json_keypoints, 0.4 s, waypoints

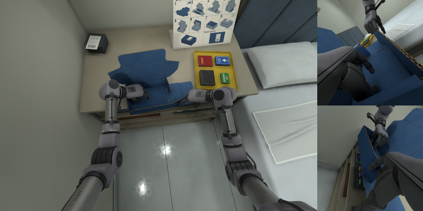R 483 -220 838, 8 18 -98, 39 90 20, 60, tips 15 -5 124, 25 97 126, 5 44 74, -11 40 66, -27 37 60. L 563 28 824, 5 -33 -94, -12 93 -33, 16, tips 15 -25 123, 22 -69 126, 5 -43 74, -11 -40 66, -27 -38 59. Base. Head -9 69. Camera 216 -8 1576, 36 -5 -93, -15 -99 0
{"right": {"points": [473.9, -242.0, 955.2, 467.4, -256.1, 829.6, 499.1, -184.2, 845.4], "thumb": [14.7, -4.6, 124.4], "index": [25.1, 97.4, 126.1], "middle": [5.0, 43.6, 74.2], "ring": [-11.3, 40.1, 65.7], "little": [-27.0, 37.5, 59.7]}, "left": {"points": [557.2, 67.8, 937.4, 560.5, 44.8, 818.3, 565.0, 11.3, 830.3], "thumb": [15.3, -25.0, 123.5], "index": [22.4, -68.5, 125.6], "middle": [5.0, -43.2, 73.8], "ring": [-11.3, -40.0, 66.1], "little": [-27.1, -38.0, 59.2]}, "base": [0.0, 0.0, 0.000], "head": [-0.150, 1.200]}

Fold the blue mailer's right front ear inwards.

{"right": {"points": [530.8, -191.3, 956.3, 514.5, -216.6, 831.3, 538.5, -128.4, 844.5], "thumb": [15.7, -12.6, 122.4], "index": [26.4, 107.8, 123.8], "middle": [5.0, 43.6, 74.3], "little": [-27.0, 37.5, 59.8]}, "left": {"points": [553.4, 69.3, 926.2, 555.2, 54.6, 804.0, 561.8, 3.1, 822.7], "thumb": [10.7, -6.1, 125.4], "index": [22.7, -69.1, 125.7], "middle": [5.0, -43.4, 73.6], "ring": [-11.5, -39.7, 65.6], "little": [-27.2, -38.0, 59.3]}, "base": [0.0, -0.1, 0.000], "head": [-0.149, 1.200]}
